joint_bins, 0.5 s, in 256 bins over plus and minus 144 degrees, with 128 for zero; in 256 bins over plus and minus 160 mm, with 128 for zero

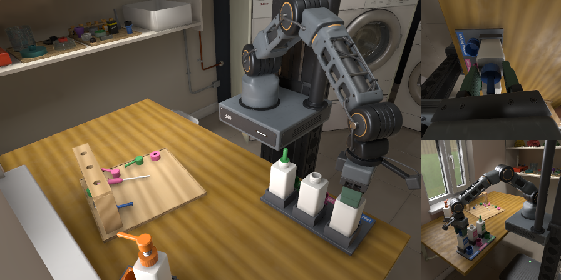R joints -65 46 75 0 59 -39, 299 504 157, 0 0 -100, 97 23 0, 44. Torso joints 535. Base. Camera 850 693 647, -51 -66 -55, -77 64 -5

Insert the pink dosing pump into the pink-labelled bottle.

128 126 127 128 130 128 119 128 128 128 128
